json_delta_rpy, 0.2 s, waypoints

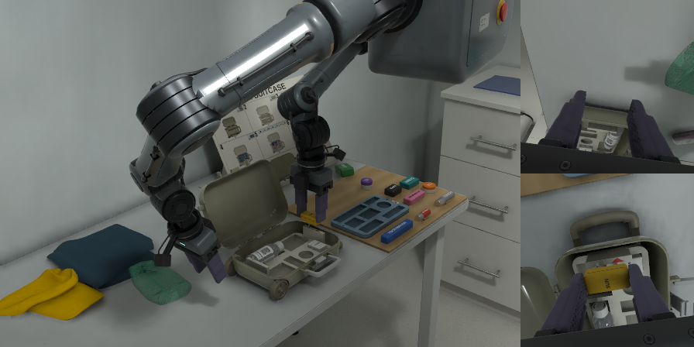R 306 -54 106, 0 0 -100, -99 17 0, 49. L 351 289 117, -6 -37 -93, 99 -17 0, 49. Base. Camera -423 1209 877, 52 -75 -41, -83 -56 -4

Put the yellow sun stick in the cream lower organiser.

{"right": {"position": {"x": -8.0, "y": 57.1, "z": -0.5}, "rotation": {"roll": 0.0, "pitch": -0.1, "yaw": 0.0}, "grip": 0.46}, "left": {"position": {"x": 0.0, "y": 0.5, "z": 0.0}}, "base": {"forward": -0.1, "left": 0.1, "turn_left": 0.0}}
